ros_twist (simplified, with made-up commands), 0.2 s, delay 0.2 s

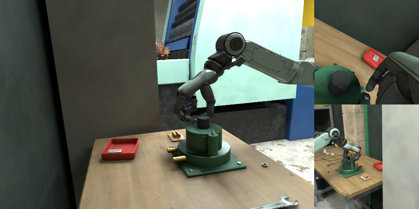R 696 34 913, 1 10 -100, 99 -11 0, 10, tips 22 35 129, 24 75 131, 8 53 80, -14 50 70. Camera 896 643 1110, -14 -97 -21, -99 15 -5

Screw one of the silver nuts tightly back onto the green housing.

twist: {linear: {x: -0.001, y: 0.003, z: 0.002}, angular: {x: -0.02, y: 0.02, z: 1.36}}
gripper: {position: 0.007}
thumb: {thumb_x: 0.000, thumb_y: 0.005, thumb_z: 0.000}
index: {index_x: 0.000, index_y: 0.000, index_z: 0.000}
middle: {middle_x: 0.000, middle_y: 0.003, middle_z: 0.005}
ring: {ring_x: 0.000, ring_y: -0.002, ring_z: 0.010}
